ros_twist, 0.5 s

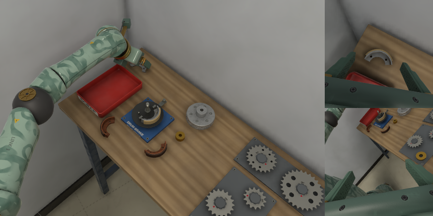R 392 -57 1081, 16 77 -62, 87 -41 -29, 110. L 694 616 875, 51 20 -83, 38 -93 1, 97. Camera 279 -40 1673, 37 44 -82, 79 -61 3

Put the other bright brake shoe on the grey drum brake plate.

right_twist: {linear: {x: 0.000, y: 0.000, z: 0.000}, angular: {x: 0.00, y: 0.00, z: 0.00}}
right_gripper: {position: 0.110}
left_twist: {linear: {x: 0.025, y: 0.007, z: -0.063}, angular: {x: 0.00, y: 0.00, z: 0.00}}
left_gripper: {position: 0.086}
